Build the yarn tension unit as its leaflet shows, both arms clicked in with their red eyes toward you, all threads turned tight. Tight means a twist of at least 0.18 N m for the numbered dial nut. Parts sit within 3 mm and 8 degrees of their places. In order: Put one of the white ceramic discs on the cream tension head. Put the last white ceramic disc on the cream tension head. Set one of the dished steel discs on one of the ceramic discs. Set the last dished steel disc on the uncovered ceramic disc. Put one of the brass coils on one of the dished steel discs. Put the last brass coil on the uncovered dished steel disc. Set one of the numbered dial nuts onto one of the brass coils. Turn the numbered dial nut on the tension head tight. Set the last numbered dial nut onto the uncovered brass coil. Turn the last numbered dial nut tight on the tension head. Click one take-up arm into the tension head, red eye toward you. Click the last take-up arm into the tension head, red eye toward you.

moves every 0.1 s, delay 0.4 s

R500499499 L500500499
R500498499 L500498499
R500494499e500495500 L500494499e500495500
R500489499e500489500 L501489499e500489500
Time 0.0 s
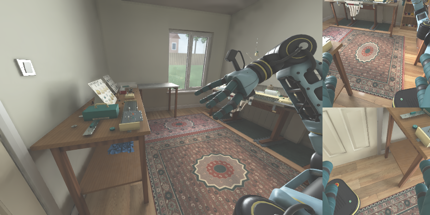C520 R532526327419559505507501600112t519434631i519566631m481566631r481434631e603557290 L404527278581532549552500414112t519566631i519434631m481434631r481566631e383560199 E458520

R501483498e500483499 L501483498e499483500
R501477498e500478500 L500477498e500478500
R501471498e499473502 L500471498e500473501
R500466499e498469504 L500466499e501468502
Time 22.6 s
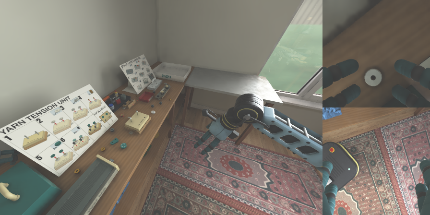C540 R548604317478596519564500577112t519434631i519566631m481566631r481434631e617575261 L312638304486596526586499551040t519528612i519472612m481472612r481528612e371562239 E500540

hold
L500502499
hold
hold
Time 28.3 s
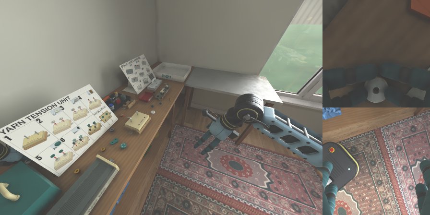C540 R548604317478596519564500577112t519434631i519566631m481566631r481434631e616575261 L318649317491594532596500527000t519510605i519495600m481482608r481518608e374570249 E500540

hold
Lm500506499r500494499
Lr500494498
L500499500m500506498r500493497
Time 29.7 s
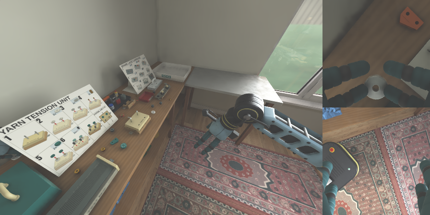C540 R548604317478596519564500577112t519434631i519566631m481566631r481434631e617575261 L316623314491594533596500527014t519515609i519485609m481482612r481517611e371559239 E500540

L506433489m500511491r500489492
L511433491m500512491
L514434494500501500500m500512491r500488491
L522439499500502500500m500512491
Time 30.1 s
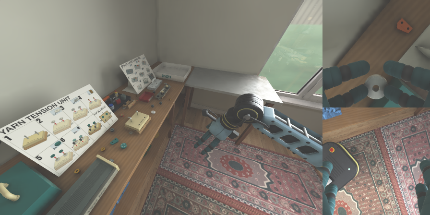C540 R548604317478596519564500577112t519434631i519566631m481566631r481434631e617575261 L314603311491594533596500527014t519515609i519485609m481482611r481517611e370556236 E500540

L534448505500503500500m500512490r500487490
L547461511500504500500m500513490r500487489
L558477515499505499500r500486489
L565489517499505499500r500486489
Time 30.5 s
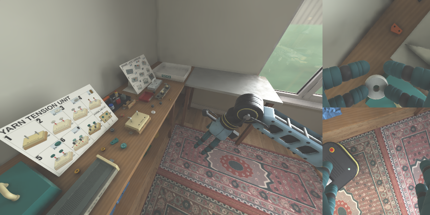C540 R548604317478596519564500577112t519434631i519566631m481566631r481434631e617575261 L318577309491594533597500526014t519515609i519485609m481483610r481518611e371554237 E500540

L567497518500505499500m500514490r500485489
L568500518500505499500r500485488
L568501519500506499500
L568503520500506498500m500515489r500484487
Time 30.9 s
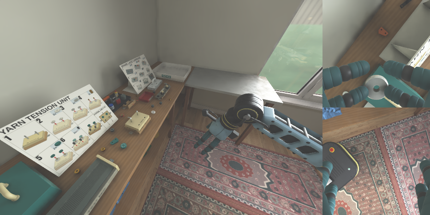C540 R548604317478596519564500577112t519434631i519566631m481566631r481434631e617575261 L332567313492594533598501522014t519515609i519485609m481483610r481518611e370553236 E500540

L567505521500506498500
L566509522500505498500r500483486
L564513524500505499500m500516489e504506525
Re501497501 L562519526500505499500m500516488r500482485e504505528
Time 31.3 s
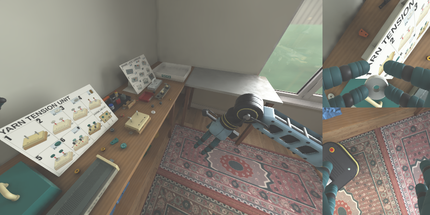C540 R548604317478596519564500577112t519434631i519566631m481566631r481434631e617575261 L355567319493594533599501516014t519515609i519485609m481483610r481518611e370554236 E500540

L560523527501506499500m500517488
L558526528501506499500m500517487r500482484
L557528528501505499500
L556530528500505499500m500518487r500481484
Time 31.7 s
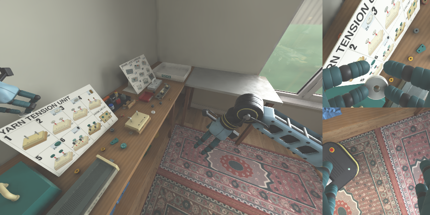C540 R548604317478596519564500577112t519434631i519566631m481566631r481434631e617575260 L379571329496594533599501510014t519515609i519485609m481483610r481518610e371556243 E500540

L556530528500505499500m500518486r500481483
L556529528501505499500m500519486
L557529528501505499500m500519485r500481483
L557530528501505500500m500520484r500480483
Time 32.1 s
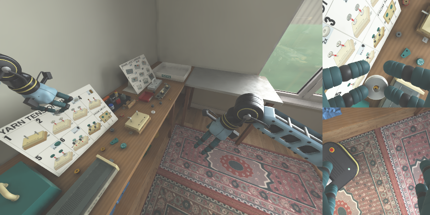C540 R548604317478596519564500577112t519434631i519566631m481566631r481434631e617574260 L399580339498594534600500504014t519515609i519485609m481482610r481518610e374558254 E500540

L556530528501505500500
L554532529501505500500m500521483r500480483
L552535529501504499500m500521482
L548540528
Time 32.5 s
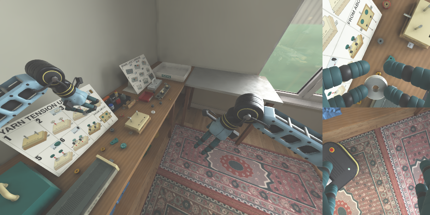C540 R548604317478596519564500577112t519434631i519566631m481566631r481434631e617574260 L415588347501594534600500499014t519515609i519485609m481482611r481517609e381563267 E500540

L542544527m500522481r500479482
L534544524501501500500
L525540520m500522480
L516530513m500523479r500478482
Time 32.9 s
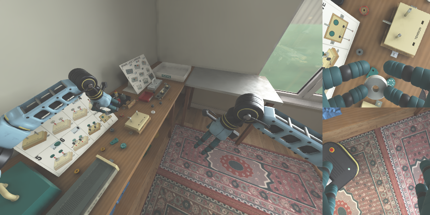C540 R548604317478596519564500577112t519434631i519566631m481566631r481434631e617574260 L433599358502594533600500494014t519515609i519485609m481482611r481517609e391568279 E500540

L508517506
Lm500523478
Lr500477481
L500501499501500500500m500524477
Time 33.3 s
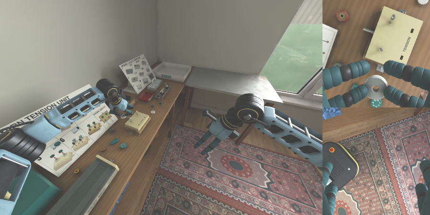C540 R548604317478596519564500577112t519434631i519566631m481566631r481434631e616574260 L445613366503594533600500493014t519515609i519485609m481482611r481517609e400572285 E500540

hold
hold
Lm500524476r500476480
Lm500525476
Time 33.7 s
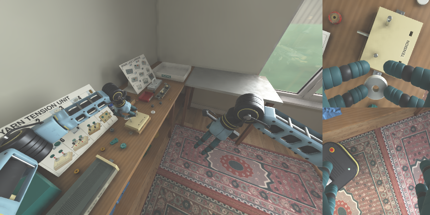C540 R548604317478596519564500577112t519434631i519566631m481566631r481434631e617574260 L446616367503594534600500493014t519515609i519485609m481482611r481517610e400573286 E500540

L500502504r500476479
L500506512
L501511520
L501516525r500476478
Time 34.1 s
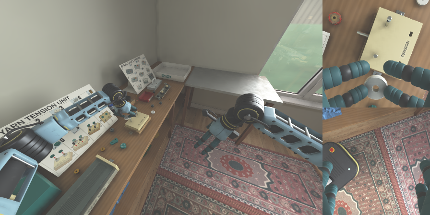C540 R548604317478596519564500577112t519434631i519566631m481566631r481434631e617574260 L446616367503594534600500493014t519515609i519485609m481482611r481517610e400573286 E500540

L501518522
L501518515
L500515507
L500512502
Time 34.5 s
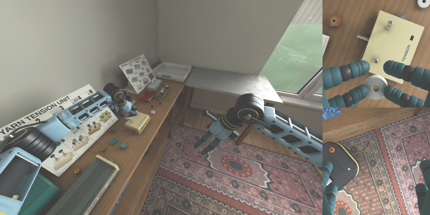C540 R548604317478596519564500577112t519434631i519566631m481566631r481434631e617574260 L446619373503594534600500493014t519515609i519485609m481482611r481517610e405574289 E500540

L500509500r500476477
L500508499
L500510499
L500513499
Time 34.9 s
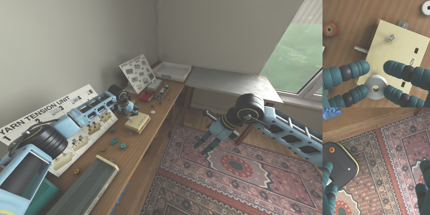C540 R548604317478596519564500577112t519434631i519566631m481566631r481434631e616574260 L446624377503594534600500493014t519515609i519485609m481482611r481517610e409575290 E500540

L500517499
L499521499
L499521499
L499518499
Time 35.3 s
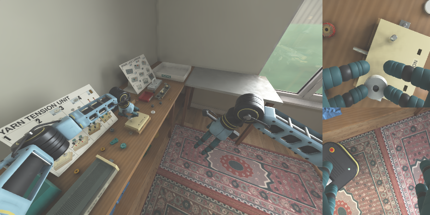C540 R548604317478596519564500577112t519434631i519566631m481566631r481434631e616574260 L447627377503594534600500493014t519515609i519485609m481482611r481517610e410576290 E500540

L499513499
hold
hold
hold
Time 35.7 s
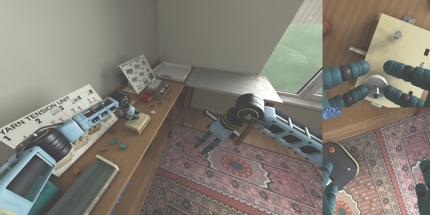C540 R548604317478596519564500577112t519434631i519566631m481566631r481434631e616574260 L447634377503594534600500493014t519515609i519485609m481482611r481517610e411579290 E500540

Lt500511501i500489501m500517481r500484482
Lt500513503i500487504m500515485r500486486
L500501499m500514487r500487488
Lm500512489r500488490
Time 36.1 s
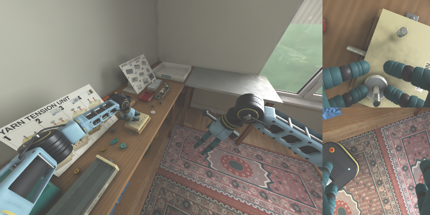C540 R548604317478596519564500577112t519434631i519566631m481566631r481434631e616574260 L446636378503594534600500493014t519515609i519485609m481482611r481517610e411579290 E500540

Lm500511491r500490492
Lm500509492r500491493
Lm500508494r500493494
Lm500506495r500494495
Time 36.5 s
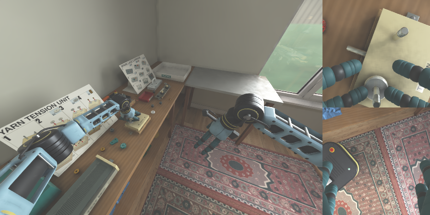C540 R548604317478596519564500577112t519434631i519566631m481566631r481434631e617574260 L446636377503594534600500493038t519527612i519474612m481482609r481518609e411579290 E500540

Lm500504497r500496497
Lm500503498r500498498
Lm500501499r500499499
Lm500499501r500501500
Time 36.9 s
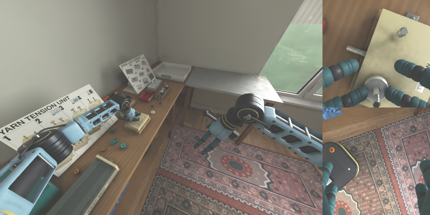C540 R548604317478596519564500577112t519434631i519566631m481566631r481434631e617574260 L447636377503594534600500493039t519528612i519472613m481482608r481518608e411579290 E500540

Lm500497502r500503502
Lm500495503r500505503
Lm500492504r500508504
Lm500493503r500507503
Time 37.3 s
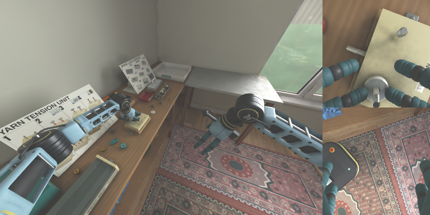C540 R548604317478596519564500577112t519434631i519566631m481566631r481434631e617574260 L447636377503594534600500493039t519528612i519472613m481482608r481518608e411579290 E500540

Lm500494502r500505502
hold
hold
hold
